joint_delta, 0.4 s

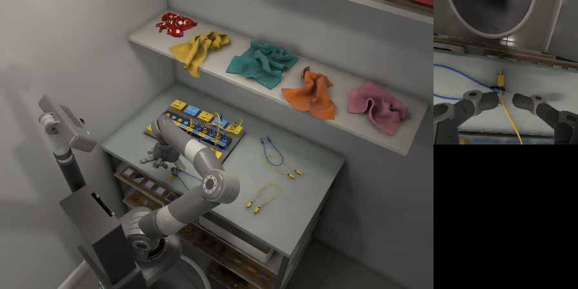R joints 49 48 113 131 -72 89 -50, 338 212 55, 3 4 -100, -33 94 3, 19, tips 0 -22 158, 30 125 157, 0 20 160, -30 124 157. Torso joints 533. Base. Camera -233 -691 1381, 46 48 -74, 73 -69 0

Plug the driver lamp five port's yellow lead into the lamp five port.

R498507481524492479504499t500500500m500500500r500500501 B500500500
